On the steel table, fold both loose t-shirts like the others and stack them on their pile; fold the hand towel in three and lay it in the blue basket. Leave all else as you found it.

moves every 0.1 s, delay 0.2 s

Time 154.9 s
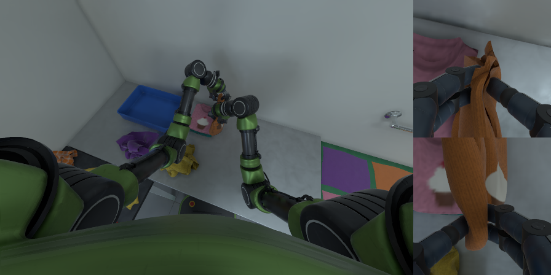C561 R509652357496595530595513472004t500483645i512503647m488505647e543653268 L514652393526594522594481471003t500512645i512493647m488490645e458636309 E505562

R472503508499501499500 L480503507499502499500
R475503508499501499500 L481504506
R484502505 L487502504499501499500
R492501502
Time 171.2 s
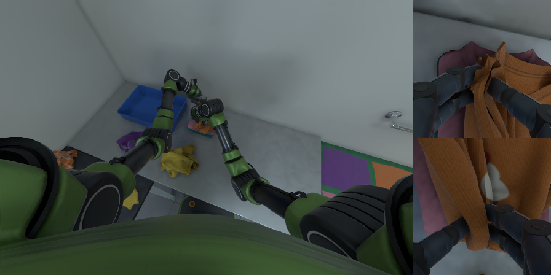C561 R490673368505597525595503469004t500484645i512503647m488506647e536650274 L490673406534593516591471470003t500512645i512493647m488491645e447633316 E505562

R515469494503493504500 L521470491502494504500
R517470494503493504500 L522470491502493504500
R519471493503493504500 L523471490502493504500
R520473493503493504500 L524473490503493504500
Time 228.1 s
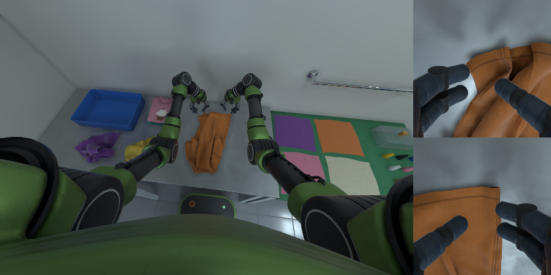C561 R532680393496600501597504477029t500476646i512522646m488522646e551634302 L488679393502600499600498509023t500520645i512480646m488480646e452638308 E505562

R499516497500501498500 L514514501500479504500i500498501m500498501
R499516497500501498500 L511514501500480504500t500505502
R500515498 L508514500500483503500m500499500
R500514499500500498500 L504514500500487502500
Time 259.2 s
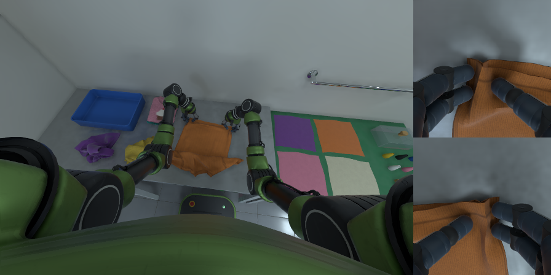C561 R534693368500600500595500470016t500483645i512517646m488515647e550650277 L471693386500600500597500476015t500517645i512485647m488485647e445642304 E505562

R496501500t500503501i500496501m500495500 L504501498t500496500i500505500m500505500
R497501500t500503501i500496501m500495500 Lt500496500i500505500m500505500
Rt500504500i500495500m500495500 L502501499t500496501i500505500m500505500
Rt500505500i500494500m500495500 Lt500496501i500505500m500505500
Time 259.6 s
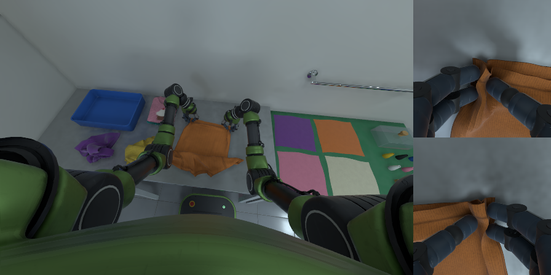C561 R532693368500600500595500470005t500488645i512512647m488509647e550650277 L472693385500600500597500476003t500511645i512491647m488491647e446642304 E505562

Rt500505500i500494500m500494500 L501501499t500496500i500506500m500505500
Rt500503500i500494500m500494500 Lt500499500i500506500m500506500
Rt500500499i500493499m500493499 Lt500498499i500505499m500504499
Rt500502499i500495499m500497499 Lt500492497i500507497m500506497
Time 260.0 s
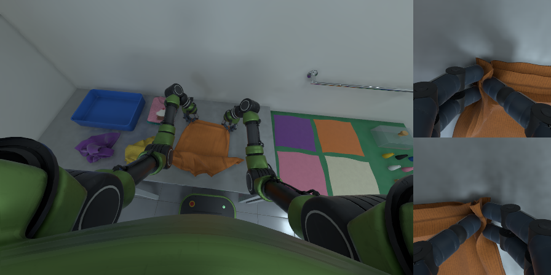C561 R532693368500600500595500470000t500490646i512507648m488506648e550650278 L472693386500600500597500476000t500510646i512494648m488494648e446642304 E505562

Rt500509497i500494497m500493497 Lt500486494i500511495m500510495
Rt500515494i500491495m500490495 Lt500482491i500513493m500513493
Rt500518492i500488494m500486493
Lt500483492
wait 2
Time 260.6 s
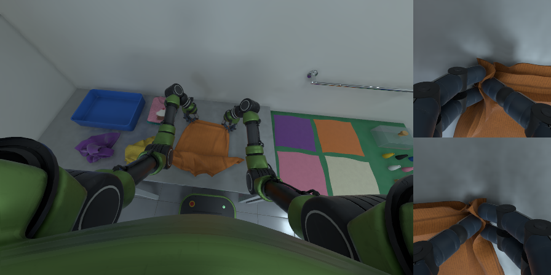C561 R532693368500600500595500470000t500491646i512504647m488504647e550650278 L472693385500600500597500476000t500508645i512495647m488495647e446642304 E505562

R500500498 L500500498
R500497498501500500500 L499497497501500500500
R500492497502500500500 L499491495502499499500
R500484495504500500500 L498483493503498498500
R499476492505499500500 L498475490505497497500
R499470490507499500500 L497469486506497497500
R499466489507500500500 L497466484506497497500
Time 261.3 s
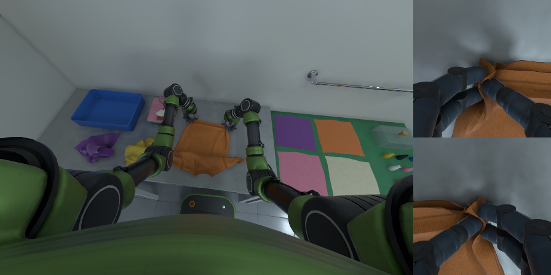C561 R532690367500600503595501470000t500491646i512504647m488504647e550651274 L472690384501600502597499478000t500508645i512495647m488495647e445644299 E505562

R500464489508500500500 L496465483506496497500
R500465488507501501500 L496465483506495496500
R500465487508502501500 L497465482507493496500
R499465486508503501500 L497465481507492496500
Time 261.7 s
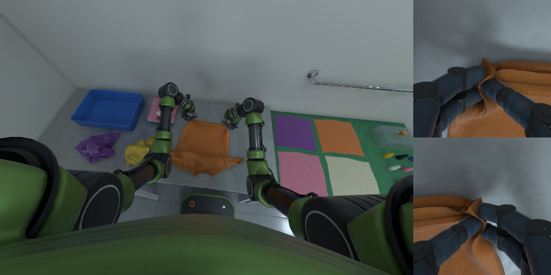C561 R532679364500599512596503471000t500491646i512504647m488504647e550652270 L471679379505599510598497482000t500508645i512495647m488495647e444648293 E505562

R499465484508504501500 L498465480507491496500
R499466483507505501500 L497465479507491496500
R500467483507505501500 L497467478507490496500
R500469484507505501500 L498469479506491496500
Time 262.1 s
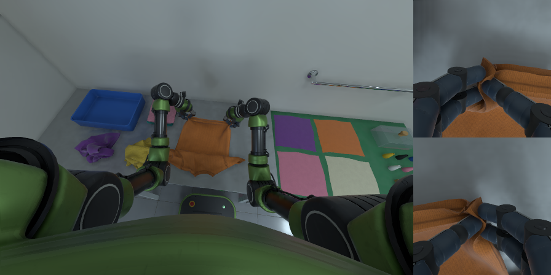C561 R531667360500598521594507468000t500491646i512504647m488504647e550654265 L470667373509598519599493491000t500508645i512495647m488495647e442651285 E505562

R500473485506505501500 L498473481505492497500
R500478488505504501500 L499479485504494498500
R500485491 L499485489503496498500
R500491494502501500500 L500491493502497499500
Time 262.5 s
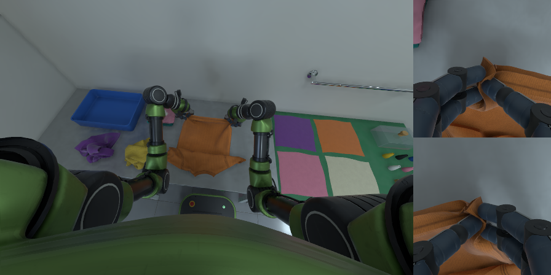C561 R531656355500596529592511463000t500491646i512504647m488504647e550655262 L469656367510596527599489501000t500508645i512495647m488495647e442653280 E505562

hold
hold
hold
hold
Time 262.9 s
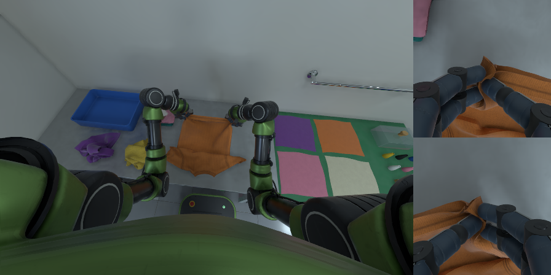C561 R531654353500595531592512462000t500491646i512504647m488504647e549655261 L469653365511595530599488504000t500508645i512495647m488495647e442654278 E505562

B495500500
B483500500
B468500500
B455499500
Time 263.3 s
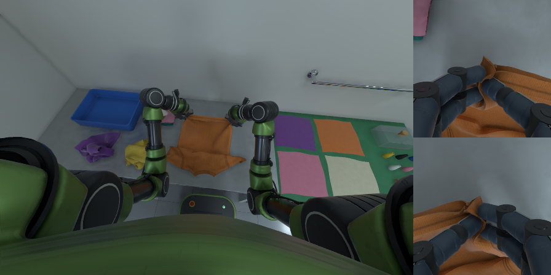C562 R531654353500595531592512462000t500491646i512504647m488504647e549655260 L469654364510595529599488504000t500508645i512495647m488495647e442654277 E505562

B446499500
B445499500
B450499500
B461500500
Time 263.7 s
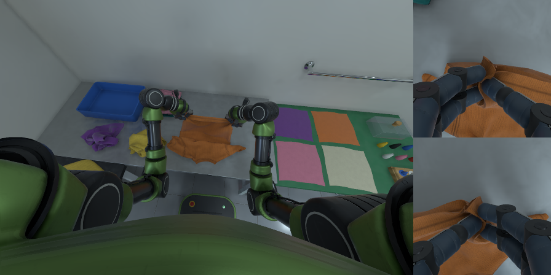C561 R531653352500595531592512462000t500491646i512504647m488504647e550655263 L469653364511595530599488504000t500508645i512495647m488495647e442654281 E505562

B476500500
hold
hold
hold
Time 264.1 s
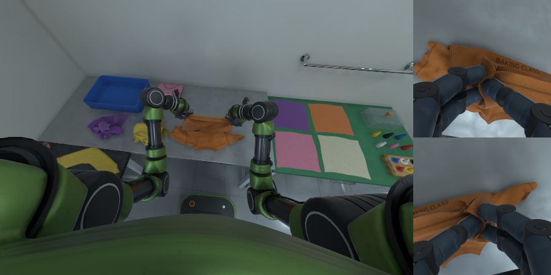C561 R531653355500595532592512462000t500491646i512504647m488504647e550655264 L469653366511595530599488504000t500508645i512495647m488495647e442654281 E505562

hold
hold
hold
hold
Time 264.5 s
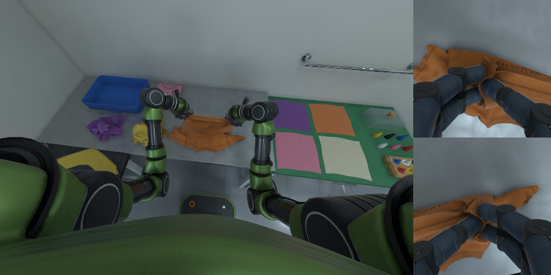C561 R531654353500595531592512462000t500491646i512504647m488504647e549655260 L469653364510595530599488504000t500508645i512495647m488495647e442654277 E505562

hold
hold
hold
hold
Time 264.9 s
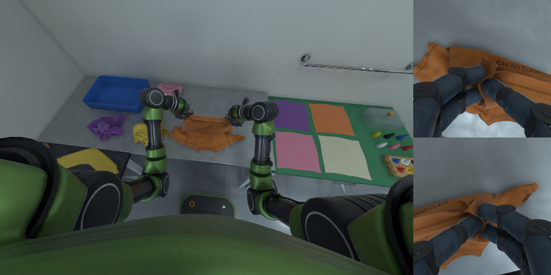C561 R531654353500595531592512462000t500491646i512504647m488504647e549655261 L469653365510595530599488504000t500508645i512495647m488495647e442654278 E505562

hold
R500497498 L500497498
R500494499 L500494498501499500500
R500487498501501500500 L500487498501498499500
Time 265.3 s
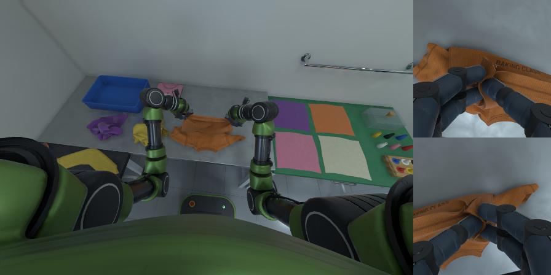C561 R531653353500595531592512462000t500491646i512504647m488504647e549655261 L469653365510595530599488504000t500508645i512495647m488495647e442654278 E505562

R500481498502502501500 L500481496502497499500
R500474496503502501500 L499474495502497499500
R500469495503502501500 L499469494503496498500
R500465495504503501500 L499465494503496498500
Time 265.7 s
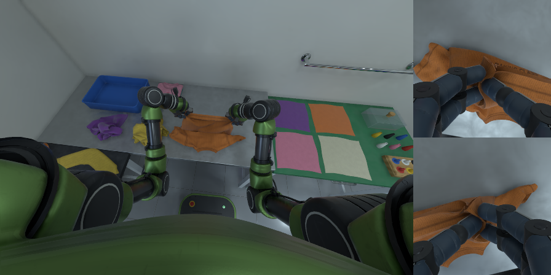C561 R531648353500594533591513460000t500491646i512504647m488504647e549654263 L469648364511594532599487506000t500508645i512495647m488495647e442653279 E505562

R499464496504503501500 L499464493503495498500
R499464496504503501500 L499464493503495498500
R499463496503503501500 L500464493503495498500
R500464495503503501500 L500464493503495498500
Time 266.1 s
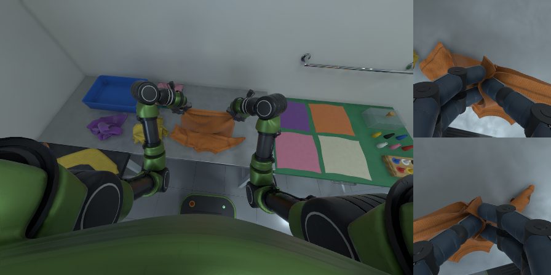C561 R531636352500593537589516458000t500491646i512504647m488504647e549653268 L468636362511593536598484511000t500508645i512495647m488495647e442652284 E505562

R500465495503503501500 L499464493503495498500
R500468496503503501500 L499468494503496498500
R500473496503502501500 L499474495502497498500
R500480497 L500481496501498499500
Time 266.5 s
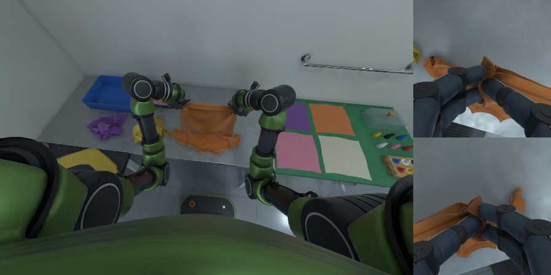C561 R531624351501591541588519456000t500491646i512504647m488504647e548650276 L468624360511591540597481516000t500508645i512495647m488495647e442650290 E505562

R500487498502501500500 L500487497501498499500
R500493498
L500496498
hold
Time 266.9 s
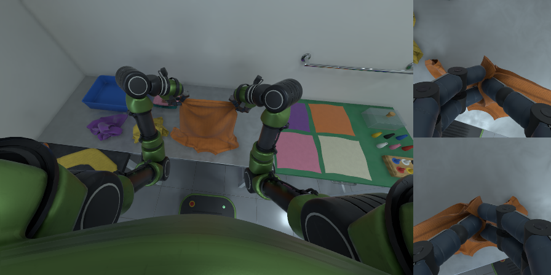C561 R531619350501590543587520455000t500491646i512504647m488504647e548649279 L468619359511590541596480518000t500508645i512495647m488495647e442648293 E505562

hold
hold
hold
hold
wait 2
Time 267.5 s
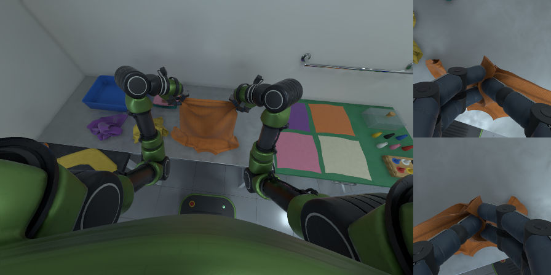C561 R531619350501590543587520455000t500491646i512504647m488504647e548649280 L468619359511590541596479518000t500508645i512495647m488495647e442648293 E505562

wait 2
R501502500 L501503500
R501507502499499500500 L501507501499501501500
R502514504498499500500 L502514504498501501500
R504520506497499500500 L503519507497501501500
R505525508496499500500 L504525509497501501500
R505527509496499500500 L505527509497501501500
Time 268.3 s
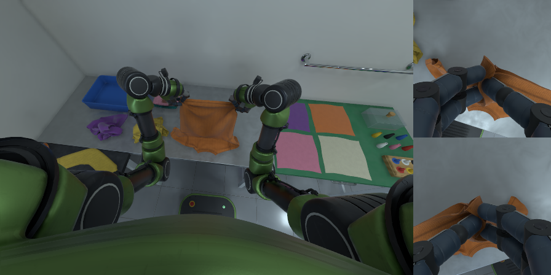C561 R531622351501591541587520455000t500491646i512504647m488504647e548650278 L468622360511591540596481518000t500508645i512495647m488495647e443649291 E505562

R505527509496499500500 L505528509496502501500
R504525508497498500500 L504525508497502501500
R503520507497499500500 L503520506497501501500
R502514505 L502514504
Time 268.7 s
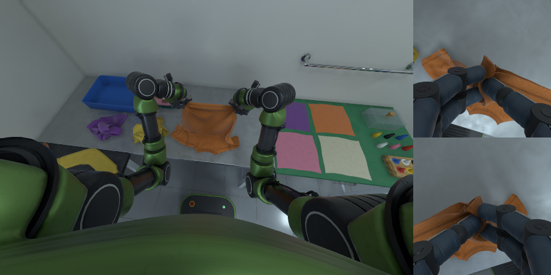C561 R533631354500593537588517455000t500491646i512504647m488504647e549651274 L470631364511593535597483517000t500508645i512495647m488495647e443650288 E505562

R502508502 L501507502
hold
L500500499
hold
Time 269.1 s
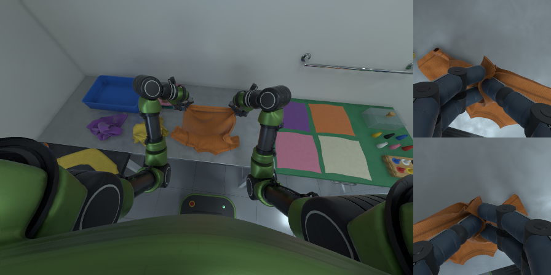C561 R533636356500594535588516456000t500491646i512504647m488504647e550652272 L470636365510594533597484517000t500508645i512495647m488495647e443651286 E505562

hold
hold
B504500500
B515499500
B528498500
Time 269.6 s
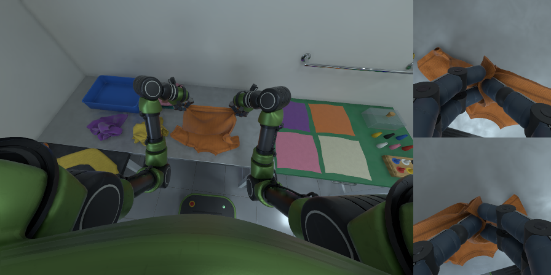C561 R534636356500594535588516456000t500491646i512504647m488504647e550652273 L470636365510594533597484517000t500508645i512495647m488495647e443651287 E505562

B538497499
B545496499
B548496500
B547497500
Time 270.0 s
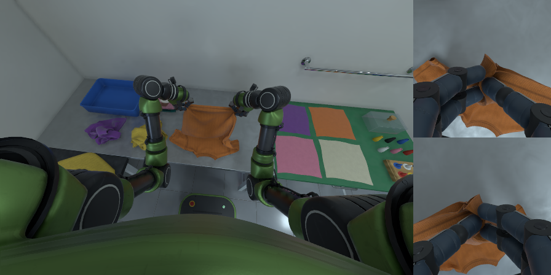C561 R534636357500594535588516456000t500491646i512504647m488504647e551652276 L471636366510594534597484517000t500508645i512495647m488495647e444651290 E505562

B540497499
B530498499
B518499500
hold
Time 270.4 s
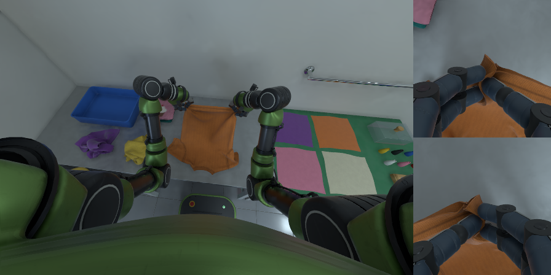C562 R533636355500594534588516456000t500491646i512504647m488504647e550652272 L470636365510594533597484517000t500508645i512495647m488495647e443651286 E505562

hold
hold
hold
hold
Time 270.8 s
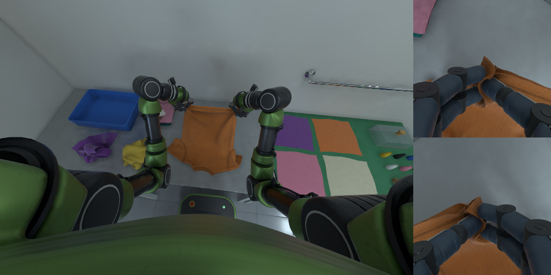C561 R533636355500594535588516456000t500491646i512504647m488504647e550652271 L470636365510594533597484517000t500508645i512495647m488495647e443651285 E505562

hold
hold
hold
hold
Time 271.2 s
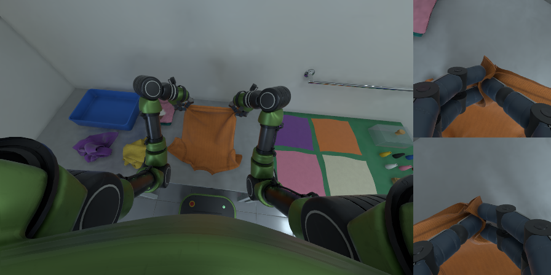C561 R533636356500594535588516456000t500491646i512504647m488504647e550652272 L470636365510594533597484517000t500508645i512495647m488495647e443651286 E505562

hold
hold
hold
R500501501 L500501501
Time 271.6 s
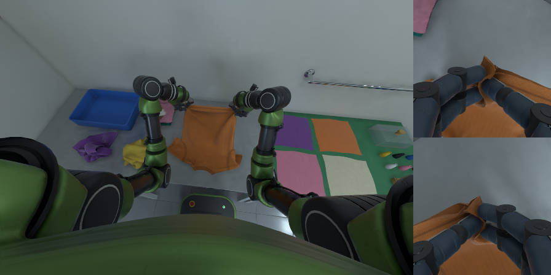C561 R533636356500594535588516456000t500491646i512504647m488504647e550652273 L470636365510594533597484517000t500508645i512495647m488495647e443651287 E505562

R501503503 L501502503
R501506508500499500500 L501506508500501500500
R502510513 L502510513
R502515520499498499500 L502515520499502501500
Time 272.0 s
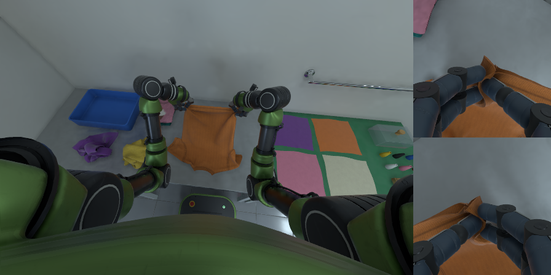C561 R534636357500594535588516456000t500491646i512504647m488504647e550652272 L470636366510594533597484517000t500508645i512495647m488495647e443651286 E505562

R503520525499498499500 L503519525
R504525529499497499500 L504524530499503501500
R505529533499497499500 L505529532500503501500
R506532534499497499500 L505532534500503501500
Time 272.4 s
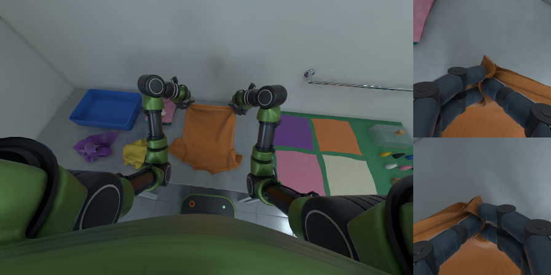C561 R534642364500594533589515458000t500491646i512504647m488504647e550651275 L472642374510594532598485515000t500508645i512495647m488495647e444650289 E505562

R506534535499497499500 L505534534500503501500
R506535534500496499500 L505536534499503501500
R505537533500496499500 L505536533499503501500
R505539531499496499500 L505538531499503502500
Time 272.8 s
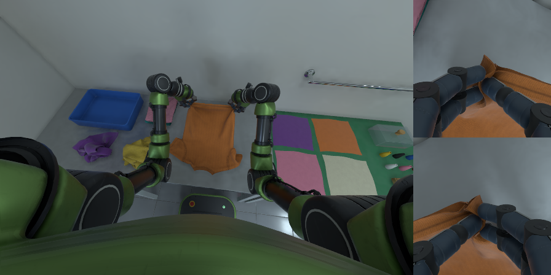C561 R537654376500595531591513461000t500491646i512504647m488504647e551649279 L474654385510595531598486511000t500508645i512495647m488495647e444648293 E505562

R506540530499496498500 L505539529500504502500
R506541528499496498500 L505541528500504502500
R507542527499495498500 L505542527500504502500
R506542525499495498500 L505542524499503503500
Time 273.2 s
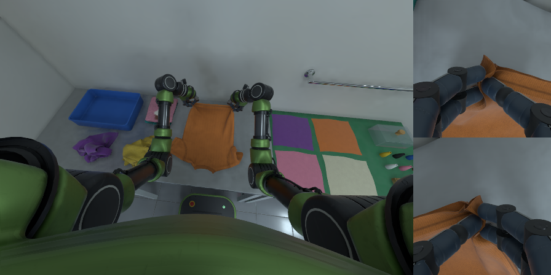C561 R539667387500595530593511465000t500491646i512504647m488504647e552646284 L475667396509595529599488507000t500508645i512495647m488495647e445645299 E505562

R506540523499496498500 L505541522499503503500
R505535519499496498500 L504536518499503503500
R504530516499496497500 L503530514500503503500
R503523512499497497500 L502523510500502503500
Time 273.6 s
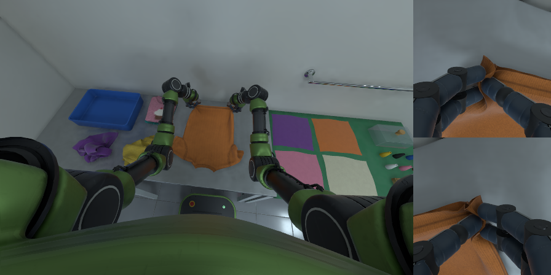C561 R541682396500596528595508470000t500491646i512504647m488504647e553643290 L477682405507596527600492503000t500508645i512495647m488495647e446641305 E505562

R502518508499498497500 L501518507500501503500
R501511505499498498500 L500512505
R501507503 L500508503500500502500
hold
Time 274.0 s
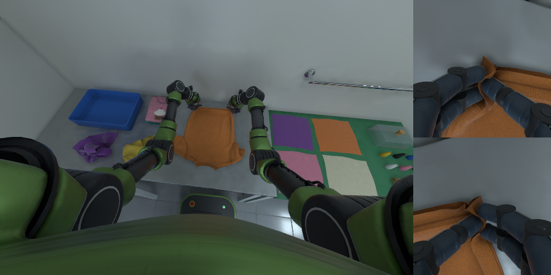C561 R542690400503596526596505473000t500491646i512504647m488504647e553640295 L478690409504596526600495501000t500508645i512495647m488495647e447638308 E505562

R500501500500500499500
hold
hold
hold
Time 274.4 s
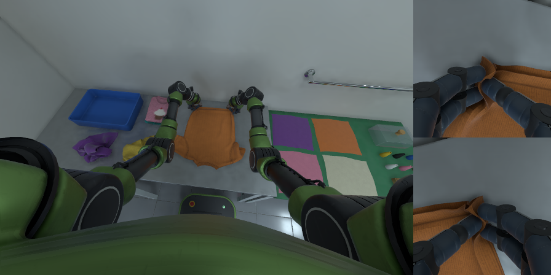C561 R542692401503597526597504474000t500491646i512504647m488504647e553639296 L478692409503597526600496501000t500508645i512495647m488495647e448638309 E505562

R501499499i500489494m500487493 L499499499
R503499499t500508495i500496497m500495496 L497499500t500492495i500506496m500505496
R506499499t500495499i500509500m500509499 L495499500t500506499i500492499m500491499
R508499499t500485500i500518500m500518499 L492499501t500516500i500483500m500482500
R510499500t500483501i500519500m500519500 L490499502t500518501i500481500m500481500
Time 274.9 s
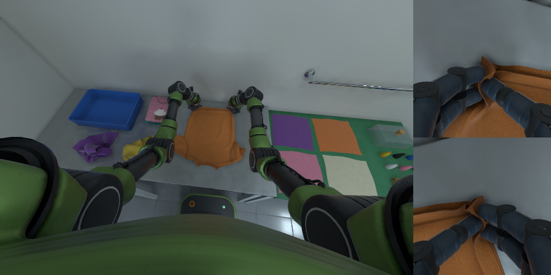C561 R543692401504597526597503474000t500491645i512505646m488505647e553639296 L478692410503597526600496501000t500508645i512494647m488494646e447638309 E505562

R511499500i500512500 L489499503i500487500m500488500
R512499500t500495500m500506500 L488499503t500505500i500495500m500495500
R513500499t500499500 L489499502
R512500499 L489499502t500499500
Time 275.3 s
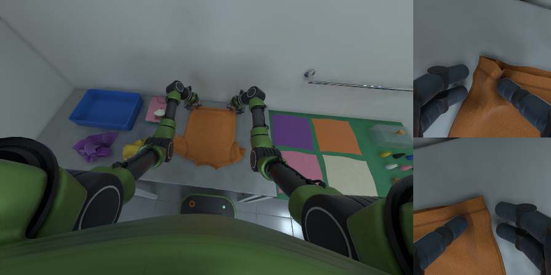C561 R546692402504597526597503474031t500475646i512523646m488523646e555639296 L474692411503597526600496501032t500526645i512476646m488477646e446637310 E505562

R511499499 L490499502
R508499499 L492499501
R505499499 L495499500
R503499499
